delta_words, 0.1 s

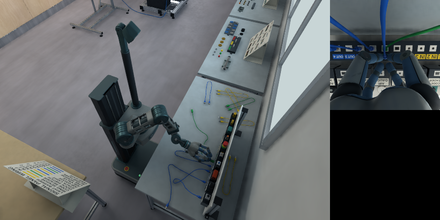R 291 1288 539, 87 27 -42, 48 -68 55, 16, tips 0 -19 158, 20 0 157, 0 16 155, -17 0 155. Base. Camera 1385, -1 81 59, 100 1 0

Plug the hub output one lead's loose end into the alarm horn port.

R right 4 down 6 near 3 cw 2 tipright 1 close 3t500503499i496501498m500500500r500500500 B500500500
